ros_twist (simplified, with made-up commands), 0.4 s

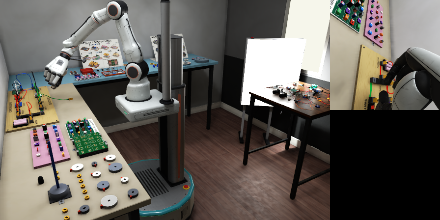R 520 -255 1003, 37 -21 -91, 49 87 0, 6, tips 24 47 154, 25 86 157, 9 62 105, -14 57 94, -30 56 84. Base. Camera 621 1493 1516, -41 -82 -39, -89 45 -2

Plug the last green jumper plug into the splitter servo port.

twist: {linear: {x: -0.001, y: 0.002, z: 0.001}, angular: {x: 0.00, y: 0.00, z: 0.00}}
gripper: {position: 0.006}
thumb: {thumb_x: 0.000, thumb_y: 0.000, thumb_z: 0.000}
index: {index_x: 0.000, index_y: 0.000, index_z: 0.000}
middle: {middle_x: 0.000, middle_y: 0.000, middle_z: 0.000}
ring: {ring_x: 0.000, ring_y: 0.000, ring_z: 0.000}
little: {little_x: 0.000, little_y: 0.000, little_z: 0.000}
cmd_vel: {linear: {x: 0.001, y: -0.154}, angular: {z: 0.000}}
